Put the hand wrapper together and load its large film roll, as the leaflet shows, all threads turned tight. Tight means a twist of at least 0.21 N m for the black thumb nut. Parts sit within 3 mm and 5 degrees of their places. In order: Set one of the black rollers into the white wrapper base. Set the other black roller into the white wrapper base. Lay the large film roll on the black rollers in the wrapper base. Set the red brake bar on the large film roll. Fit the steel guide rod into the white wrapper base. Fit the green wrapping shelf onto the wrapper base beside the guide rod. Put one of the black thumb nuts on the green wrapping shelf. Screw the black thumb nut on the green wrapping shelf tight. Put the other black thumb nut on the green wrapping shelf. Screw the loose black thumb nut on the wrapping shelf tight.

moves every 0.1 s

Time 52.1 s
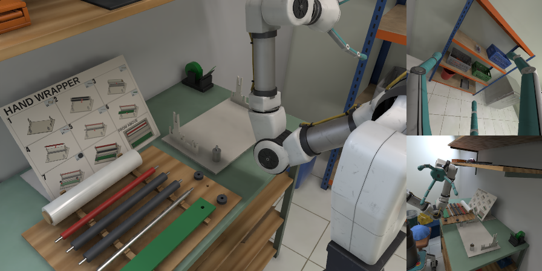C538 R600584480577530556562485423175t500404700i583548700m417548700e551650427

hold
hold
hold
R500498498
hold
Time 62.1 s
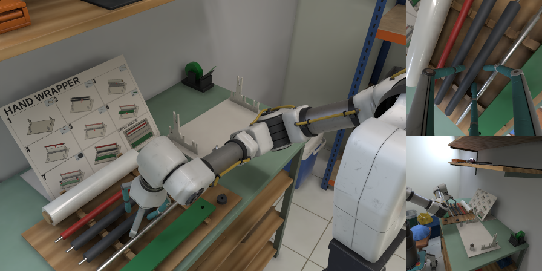C538 R459686398470593524572538442052t500468700i528516700m472516700e549641437

R500500499500500500500
Rt500506502i492495500m508495500
Rt500515497
Rt500515497i493496500m507496500
Rt500515496
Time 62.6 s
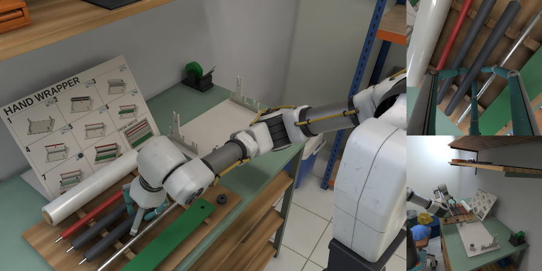C538 R459686398470593524572538442034t500478698i521513700m479513700e549641437

R500499498t500514495i497497499m503497499
Rt500514496i495495499m505495499
Ri494493498m506493498
Ri492490497m507491497
Ri492488497m507489497
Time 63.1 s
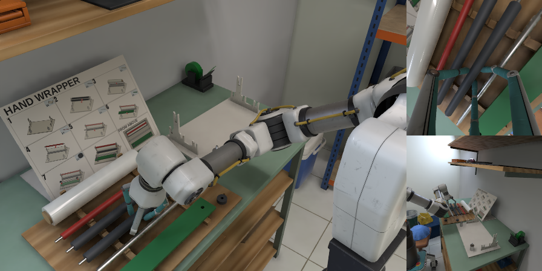C538 R458686399470593524572538442032t500480698i520513700m480513700e549641437

Ri491487496m508488496
hold
hold
hold
R501491499
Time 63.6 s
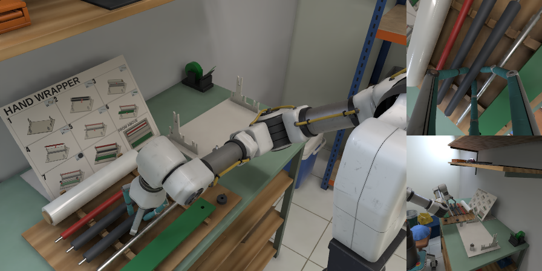C538 R459686398471593524572538442031t500479698i520511700m480511699e549641437

R501482499
R501468500e492485506
R501458501e487470515
R503446507501500501500e486452528
R506440516e489436539
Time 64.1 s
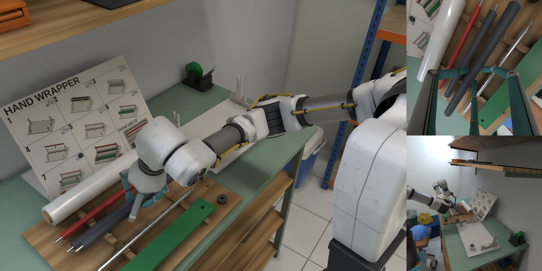C538 R459672400470592524572538443031t500479698i520512700m480511699e545634441

R512440529501501501500e499427550
R517445541501501501500e512423556
R522458553502501502500e527428559
R525470561e539445555
R527483566502501501500
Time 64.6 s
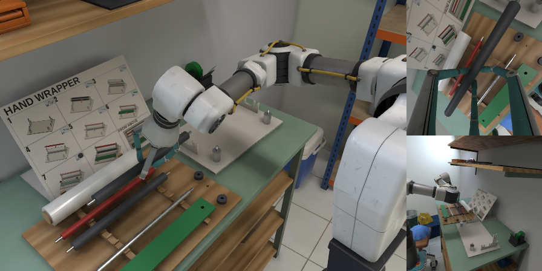C538 R466654419468591526571542443031t500479698i520512700m480511699e551606462

R528491568501501501500
R528496569501501502500
R527498569502502502500
R527498569
R527499569503501502500
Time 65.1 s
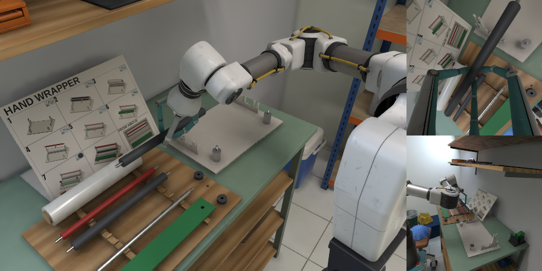C538 R477653447466590528569544442031t500479698i520511700m480511699e573602478

R527498569502501502500
R528499569503501502500
R528498569502501502500e558505513
R528499569502501502500
R527499569502501502500
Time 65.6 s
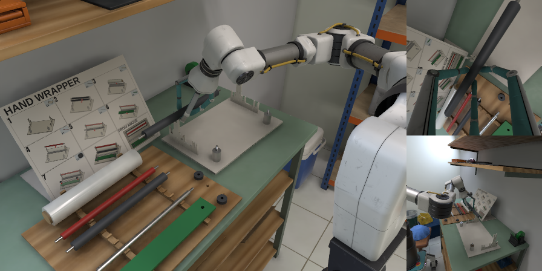C538 R487653476464588531567547442031t500479698i520512700m480511699e596603485

R527498569503502502500
R527498569503502502500
R527498568503501502500
R526498565502501502500
R524498559502501502500
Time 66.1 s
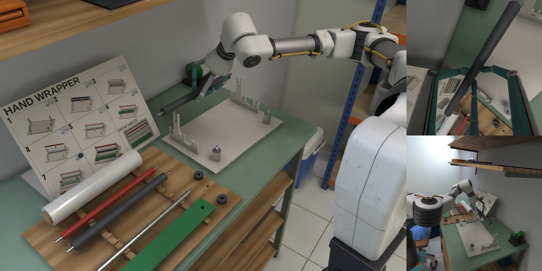C538 R498653504462586534564551443031t500479698i520512700m480511699e614601486

R520498550502501502500
R516498540
R511498526
R506498514
hold
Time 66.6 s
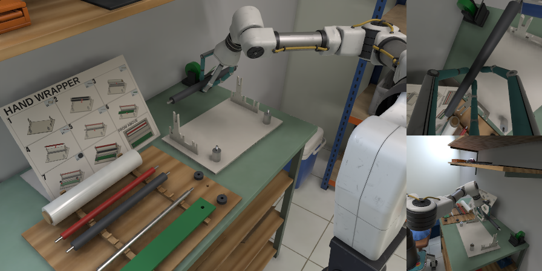C538 R503653518461585535563552443031t500479698i520512700m480511699e622600486

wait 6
R500497497
hold
hold
hold
hold
